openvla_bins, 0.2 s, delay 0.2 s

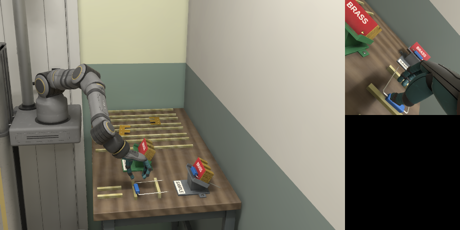R -120 210 1449, 2 91 41, 97 -12 21, 27, tips 13 19 104, 18 59 106, 3 59 105. Base. Camera 1626, 3 -93 -36

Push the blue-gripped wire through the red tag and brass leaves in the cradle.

127 129 127 127 128 130 66 128 130 128 128 127 128 128 128 128 128 128 128
